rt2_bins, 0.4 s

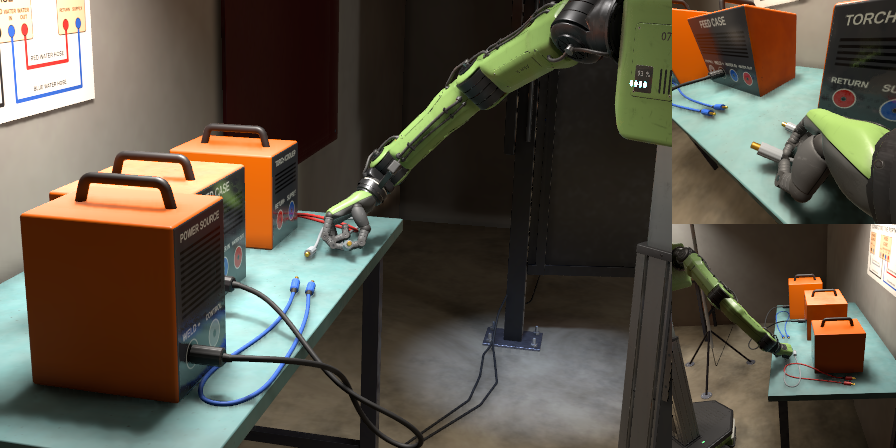R 211 -625 9, 31 48 -82, 83 -56 -1, 0, tips 17 36 106, 19 54 108, 6 45 62, -10 43 55. Base. Camera 1367 856 588, -59 -77 -27, -80 60 1

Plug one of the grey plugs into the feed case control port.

0 158 131 131 136 140 108 255 128 128 128 128 128 128 128 128 128 128 128 128 128 128 128
